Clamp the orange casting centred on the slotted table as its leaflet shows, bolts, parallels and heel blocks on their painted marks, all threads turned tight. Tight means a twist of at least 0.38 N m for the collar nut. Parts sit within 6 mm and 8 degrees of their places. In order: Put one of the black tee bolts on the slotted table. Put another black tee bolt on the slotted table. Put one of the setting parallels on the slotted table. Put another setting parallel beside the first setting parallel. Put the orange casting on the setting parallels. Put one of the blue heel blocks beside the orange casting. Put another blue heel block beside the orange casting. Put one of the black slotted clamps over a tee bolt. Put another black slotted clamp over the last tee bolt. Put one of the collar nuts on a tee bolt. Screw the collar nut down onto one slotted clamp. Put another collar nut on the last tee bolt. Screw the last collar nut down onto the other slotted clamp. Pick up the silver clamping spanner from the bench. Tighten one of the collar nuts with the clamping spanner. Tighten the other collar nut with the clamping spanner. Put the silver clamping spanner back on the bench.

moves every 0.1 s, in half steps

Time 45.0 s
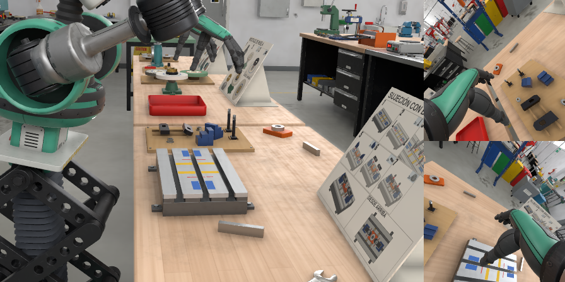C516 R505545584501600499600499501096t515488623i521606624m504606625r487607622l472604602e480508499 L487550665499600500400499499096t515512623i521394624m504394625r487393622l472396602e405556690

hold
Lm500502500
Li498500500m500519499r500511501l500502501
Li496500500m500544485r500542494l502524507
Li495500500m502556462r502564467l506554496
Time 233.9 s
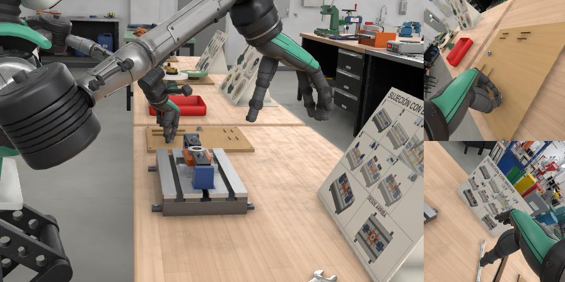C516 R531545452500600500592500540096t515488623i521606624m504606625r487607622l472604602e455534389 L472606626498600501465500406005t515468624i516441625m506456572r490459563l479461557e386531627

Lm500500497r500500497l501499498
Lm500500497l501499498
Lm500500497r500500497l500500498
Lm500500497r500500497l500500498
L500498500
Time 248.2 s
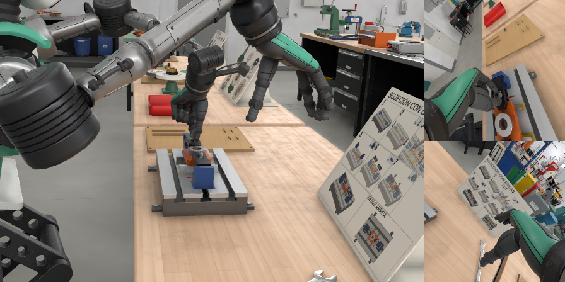C516 R531545452500600500592500540096t515488623i521606624m504606625r487607622l472604602e455534389 L492583555500600500536500407005t515468625i516438626m506457574r490460566l479461559e439513584

L500500500500538500500t500492497i501508497m500500499r500500499l500499499
L500500500500562498500m500500497r500500497l500499498e477474523
L500500498500580498500t500489497i502511497l500500497
L498498498502594498500t500489497i502512497m500500497r500500497l500500498
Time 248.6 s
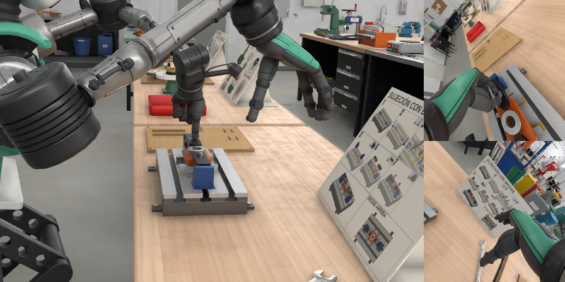C516 R532545452500600500591500540096t515488623i521606624m504606625r487607622l472604602e455534389 L492584555500600500499500400004t515467624i515439626m507456572r490460564l479460557e435509589

L498498498502604498500t500488497i502513497m500500497r500500497l501500498
L500498500502608498500t500487496i502514495m500500497r500500497l501499498e441484564
L500500500500608500500t500485496i502515495m500500497r500500497l501499498
L498498500500608500500e428502571
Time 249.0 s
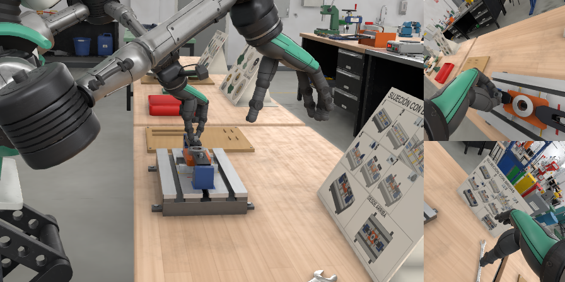C516 R531545452500600500592500540096t515488623i521606624m504606625r487607622l472604602e455534389 L492584555500600501440501420004t515467625i515440626m507456569r490460561l479460555e424507601

L498498500500608498500m500500497r500499497l500500498
L498498500500608498500e425520566
L498500502500608498500
L500498502500600498500m500500497r499499498l500499498
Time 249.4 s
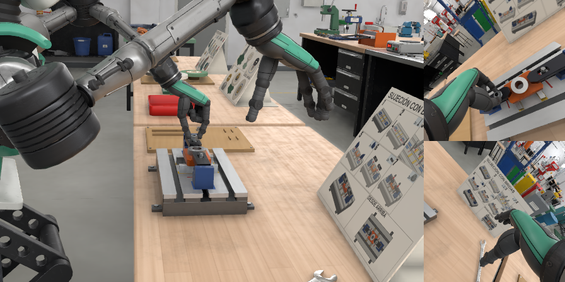C516 R531545452500600500592500540096t515488623i521606624m504606625r487607622l472604602e455534389 L492584555500600501400500493003t515466625i515440626m507456566r490459558l479460553e410510614

L500498502500592498500
L502498502500586498500
L502498504500584500500m500499499r500498499l500499499
L502500504500584500500e504570518
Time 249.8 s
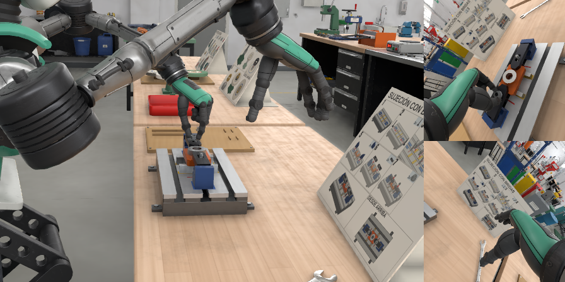C516 R531545452500600500592500540096t515488623i521606624m504606625r487607622l472604602e455534389 L492584555500600502415500552003t515466625i515440626m507456563r490458556l478459551e405517619

L502500504500590502500e522598511
L501502506498596502500
L500502504498604502500
L500502500500608500500
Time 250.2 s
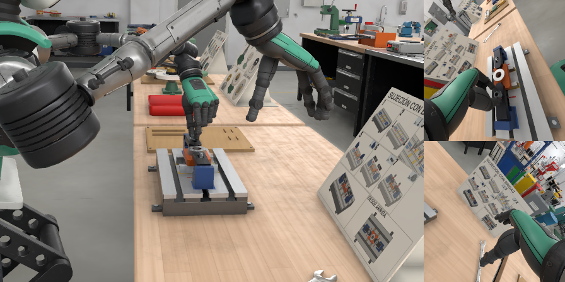C516 R531545453500600500592500540096t515488623i521606624m504606625r487607622l472604602e455534389 L492584556500600501464500593004t515466625i515440626m507455563r490457556l478458551e412533619

L500502498500610500500
L500502498502608502500e583512439
L500502498502602502500
L500500498502594502500e568488433
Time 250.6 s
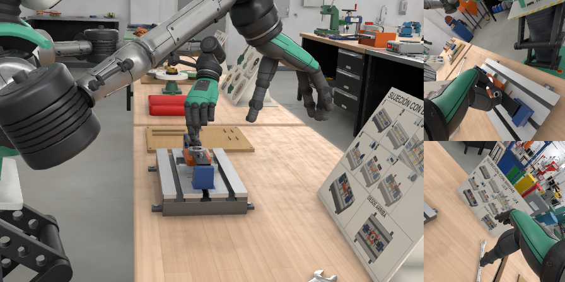C516 R531545452500600500592500540096t515488623i521606624m504606625r487607622l472604602e456534389 L492584555501600500536500593004t515466625i515440626m507455563r490457556l478458551e427537608

L500500500502574502500
L500500500502552502500
L500500500502530500500
L500500500502516500500
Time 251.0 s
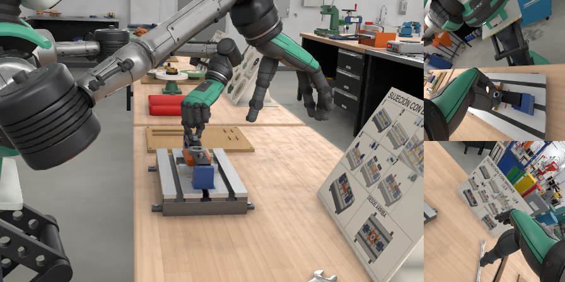C516 R531545452500600500592500540096t515488623i521606624m504606625r487607622l472604602e456534389 L492583555500600499569501572004t515466625i515440626m507455563r490457556l478458551e434536600

hold
hold
L500500500502498500500t500488496i502513496
L500500500500496500500t500495499i501505499
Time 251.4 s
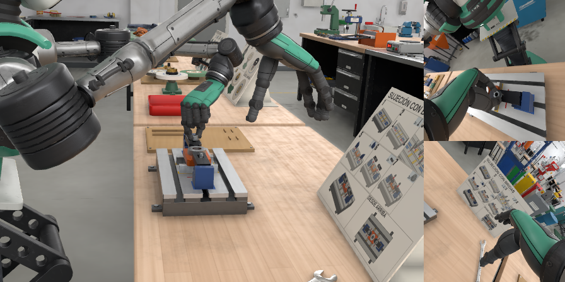C516 R531545452500600500592500540096t515488623i521606624m504606625r487607622l472604602e456534389 L492583555500600500571500570004t515466625i515440626m507455563r490457556l478458551e435536599

L498498500500492500500t500501500i500499500
L498498502500488500500t500501500i500499500
L500498502500478500500t500502500i500498500e486494516
L500498500500462500500t500502500i499498500
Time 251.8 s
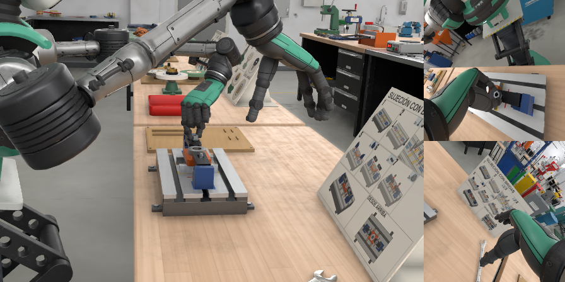C516 R532545452500600500592500540096t515488623i521606624m504606625r487607622l472604602e455534389 L492583555500600500565500576007t515468625i515438626m507455563r490457556l478458551e433536601

L500498500500440500500t500504500i499496500m500500501
L498500500498420500500t500508499i499492499m500499504r500501502l500501501e443500557
L498498502498404498500t500506499i500494499m500500505r500502506l501502505
L498498502498396498500i500497499m499501508r500502504l501503505
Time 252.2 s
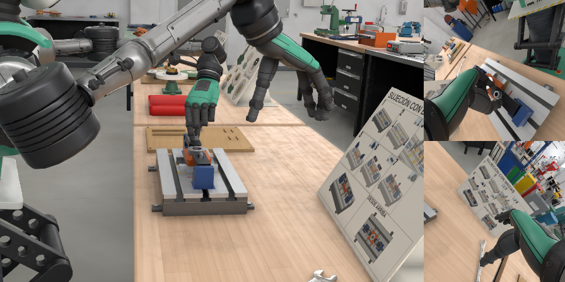C516 R532545452500600500592500540096t515488623i521606624m504606625r487607622l472604602e455534389 L492584555500600501528499596015t515474625i515432626m507455565r490457557l478459551e423535611

L498496500498394498500t500501500r500502507l501502506e418480556
L500496500498394498500m500500503
L500496498498398498500m500500502r500501505l500500503
L500496498496404499500m500500502r500500502e452458518
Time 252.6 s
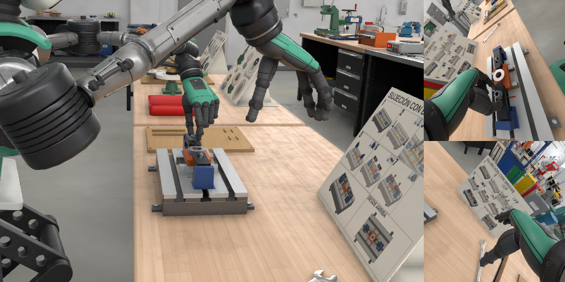C516 R531545452500600500592500540096t515488623i521606624m504606625r487607622l472604602e455534389 L492583556500600501449499586018t515476624i515430625m506456571r490460565l479461558e410530620

L498498498498408498500l500500502
L498498498498410500500m500500502r500500501
L498500496498408500500
Re500500498 L500500498498404500500e517484488
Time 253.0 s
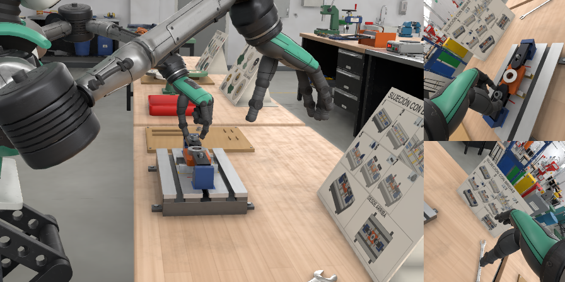C516 R531545452500600500592500540096t515488623i521606624m504606625r487607622l472604602e455534389 L492583555499600500408500539017t515476624i515430625m506456574r490460566l479461560e405521621

L500500498500400500500
L502498500500396500500
L502498500500392500500
L502500500500390502500e579478442
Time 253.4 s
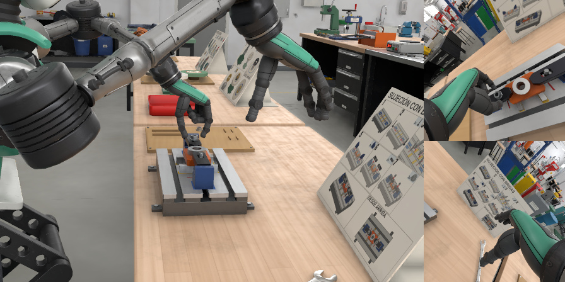C516 R531545452500600500592500540096t515488623i521606624m504606625r487607622l472604602e455534389 L492583555500600499402500479017t515476624i515430625m506456574r490460566l479461560e414519615

L500500498502392502500
L500500500502392504500e579480424
L500500500500392504500e573486422
L500500500500392502500e563488424
